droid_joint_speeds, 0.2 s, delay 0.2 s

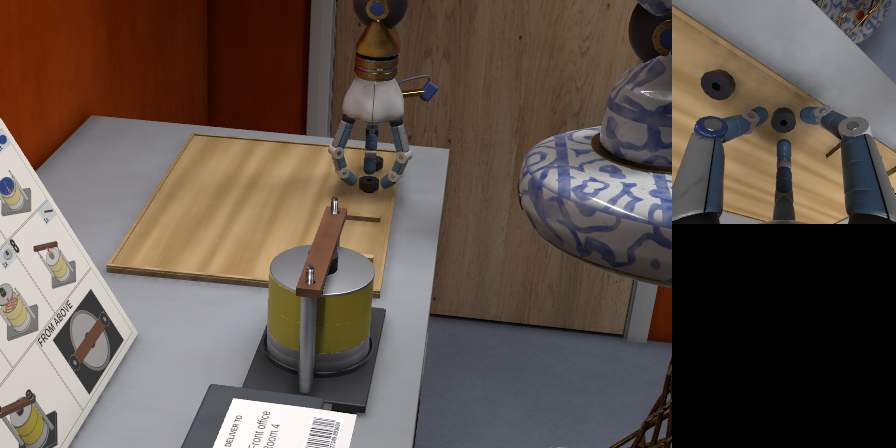R joints 10 32 5 122 -6 26 -95, 441 -39 836, 0 0 -100, -8 100 0, 41, tips 0 -29 147, 25 15 147, -25 14 146. Torso joints 535. Base. Camera 309 1409 1459, 11 -89 -44, -99 -14 5

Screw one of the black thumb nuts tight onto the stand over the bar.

[0.00, 0.00, 0.00, 0.00, 0.00, 0.00, 0.00, 0.71, 0.000, 0.000, 0.000, 0.000, 0.000, 0.000, 0.000, 0.000, 0.000, 0.000, 0.000, 0.000, 0.00]
